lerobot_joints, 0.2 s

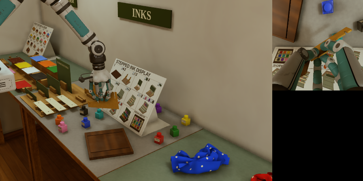R joints 20 34 109 -8 33 -49, 543 -193 1005, 3 -9 -100, 81 59 -3, 2, tips 0 -8 147, 23 -8 147, 7 7 146, -6 7 146, -23 -8 148. Torso joints 823. Base. Camera -112 -1412 1617, 53 75 -38, 82 -57 0
{"j1.pos": 19.7, "j2.pos": 34.4, "j3.pos": 109.3, "j4.pos": -8.0, "j5.pos": 32.8, "j6.pos": -49.1, "grip.pos": 1, "thumb_x.pos": 0.0, "thumb_y.pos": -8.3, "thumb_z.pos": 147.4, "index_x.pos": 22.8, "index_y.pos": -8.5, "index_z.pos": 147.5, "middle_x.pos": 6.7, "middle_y.pos": 7.2, "middle_z.pos": 146.4, "ring_x.pos": -5.5, "ring_y.pos": 7.1, "ring_z.pos": 146.3, "little_x.pos": -22.6, "little_y.pos": -8.2, "little_z.pos": 148.3, "t1.pos": 822.8, "forward.pos": 0.0, "left.pos": 0.0, "turn_left.pos": 0.0}

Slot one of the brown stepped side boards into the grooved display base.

{"j1.pos": 25.4, "j2.pos": 33.3, "j3.pos": 109.8, "j4.pos": -9.2, "j5.pos": 32.5, "j6.pos": -67.4, "grip.pos": 0, "thumb_x.pos": 0.0, "thumb_y.pos": -7.4, "thumb_z.pos": 147.0, "index_x.pos": 22.3, "index_y.pos": -5.8, "index_z.pos": 146.9, "middle_x.pos": -3.2, "middle_y.pos": -0.8, "middle_z.pos": 139.0, "ring_x.pos": 2.6, "ring_y.pos": -2.9, "ring_z.pos": 138.2, "little_x.pos": -22.2, "little_y.pos": -5.6, "little_z.pos": 147.9, "t1.pos": 822.7, "forward.pos": 0.0, "left.pos": 0.1, "turn_left.pos": 0.0}
